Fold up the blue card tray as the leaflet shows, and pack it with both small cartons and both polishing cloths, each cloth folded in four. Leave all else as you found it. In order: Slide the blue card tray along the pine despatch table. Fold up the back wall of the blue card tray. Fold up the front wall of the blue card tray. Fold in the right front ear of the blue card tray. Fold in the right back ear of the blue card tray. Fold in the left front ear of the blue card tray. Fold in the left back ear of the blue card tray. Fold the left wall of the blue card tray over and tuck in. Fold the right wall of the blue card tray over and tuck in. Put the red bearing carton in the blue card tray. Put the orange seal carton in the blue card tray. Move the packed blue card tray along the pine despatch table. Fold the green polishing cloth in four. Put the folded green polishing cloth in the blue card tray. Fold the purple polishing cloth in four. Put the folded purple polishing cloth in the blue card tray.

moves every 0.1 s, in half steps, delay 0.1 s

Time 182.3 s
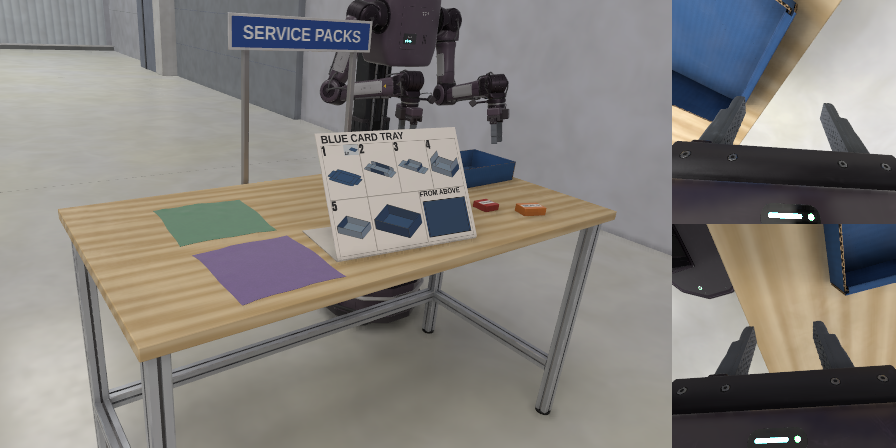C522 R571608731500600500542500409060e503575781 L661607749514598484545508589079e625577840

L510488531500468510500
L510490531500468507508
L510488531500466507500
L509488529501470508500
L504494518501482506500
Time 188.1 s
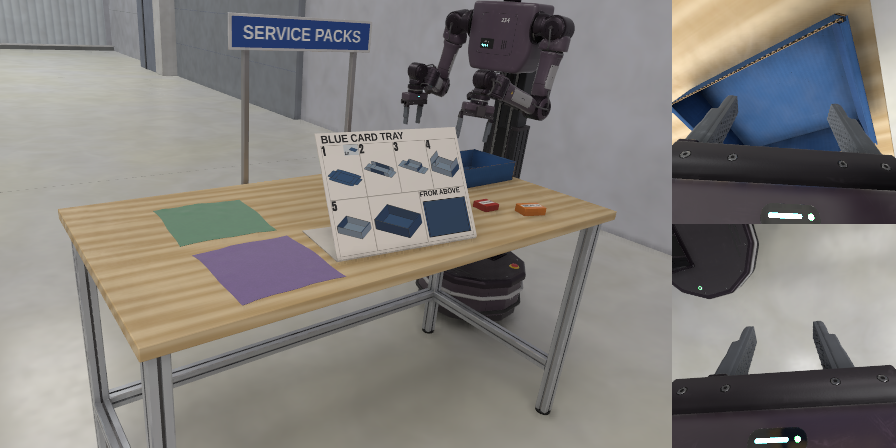C522 R590608825500600500415500448060e632575899 L629603736490599489599511502095e708578788

B501519467
B500515473
B500511480
B500507487
B500504494
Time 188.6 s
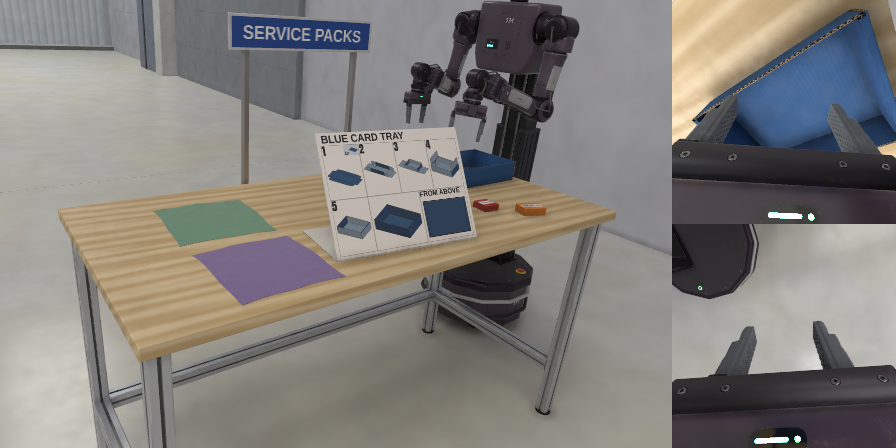C522 R593608829500600500410500456060e641575898 L624603736489599490599511493095e707578781

B499504497
B498509494
B496517488
B494526481
B493535476
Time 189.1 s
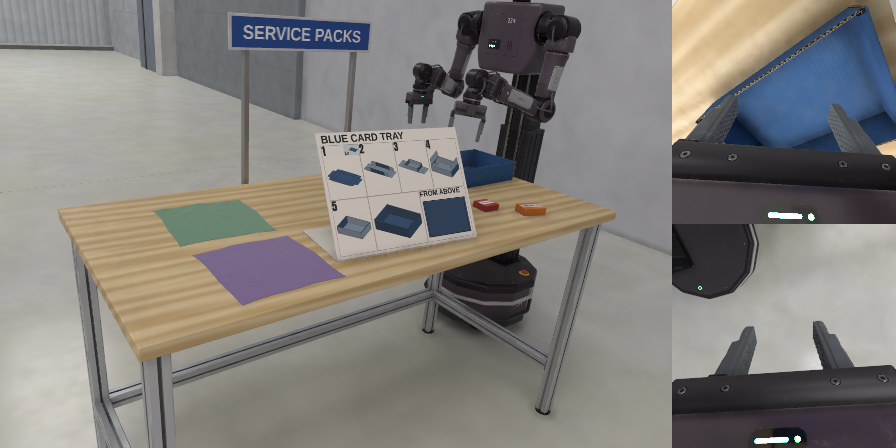C522 R597609829500600499409500459060e646575896 L624603735489599490599510490095e709578777

B492542471
B490548466
B489553462
B489558460
B489561457
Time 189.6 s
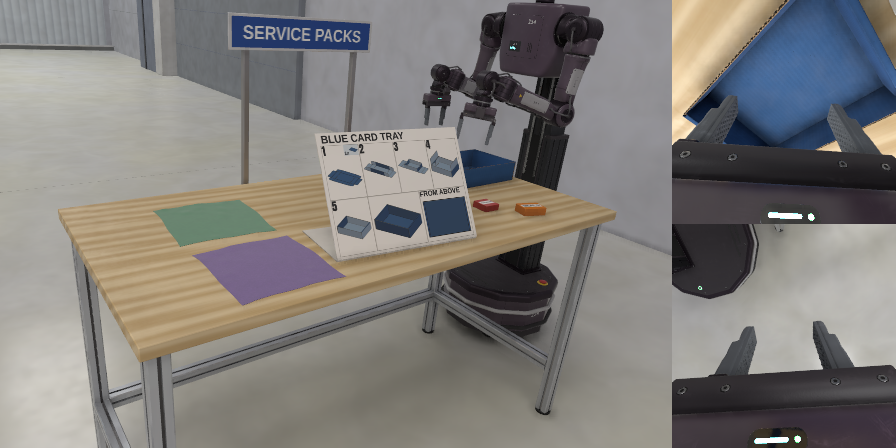C522 R615608823500600500404500471060e671575885 L631603726487599492597511477095e719578759

B488563456
B488564455
B488564455
B489562456
B489560458
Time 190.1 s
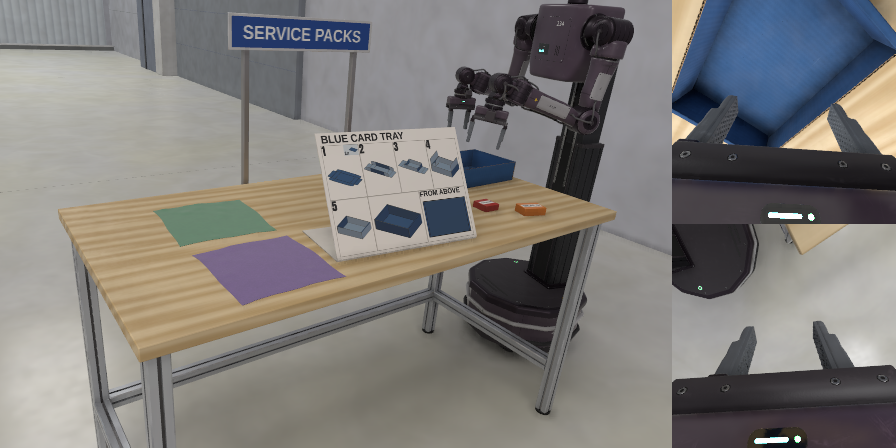C522 R639608810500600500401500488060e704575862 L637603713486599495592511461095e729578731

B489556460
B490551464
B491545469
B492538473
B494530478
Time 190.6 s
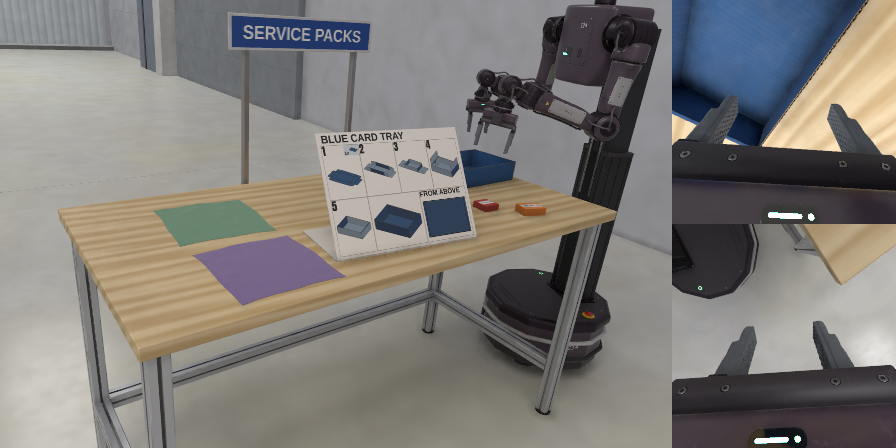C522 R657608797500600500400500503060e731575836 L641603700486599497585511448095e734578702

B495522484
B497514491
hold
hold
hold
